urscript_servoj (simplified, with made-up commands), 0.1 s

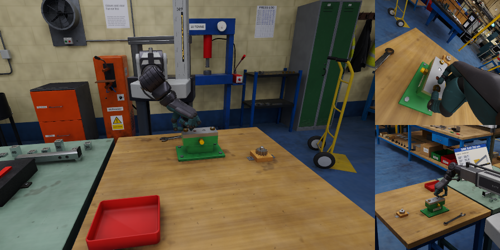R joints -18 87 131 37 -82 -84, 596 297 96, -1 -1 -100, -15 99 0, 6, tips 18 28 105, 18 65 105, 7 33 70, -8 28 65, -17 31 56. Torso joints 709. Base. Camera 1295 414 394, -92 -15 -36, -15 99 -2
servoj([-0.3155, 1.5187, 0.131, 0.6399, -1.4354, -1.4597])
rq_move(240)
set_thumb([0.018, 0.028, 0.105])
set_index([0.018, 0.065, 0.105])
set_middle([0.007, 0.033, 0.070])
set_ring([-0.008, 0.028, 0.065])
set_little([-0.017, 0.031, 0.056])
set_torso([0.709])
set_base([0.000, 0.000, 0.0000])

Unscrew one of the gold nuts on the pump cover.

servoj([-0.3404, 1.5150, 0.078, 0.5323, -1.1433, -1.0180])
rq_move(238)
set_thumb([0.019, 0.027, 0.104])
set_index([0.018, 0.065, 0.104])
set_middle([0.007, 0.033, 0.069])
set_ring([-0.008, 0.028, 0.064])
set_little([-0.016, 0.031, 0.057])
set_base([0.000, 0.000, -0.0002])
